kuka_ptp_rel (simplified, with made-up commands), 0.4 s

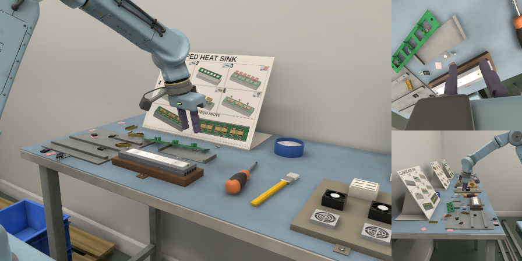R joints 5 20 -15 103 -11 52 -16, 540 -161 102, 19 -12 -97, -34 -94 5, 39. Torso joints 356. Base. Camera -156 -639 335, 81 52 -28, 54 -84 2

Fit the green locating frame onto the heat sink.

PTP_REL {A1 -11.89, A2 15.82, A3 -8.11, A4 -20.03, A5 -7.85, A6 26.28, A7 29.38}
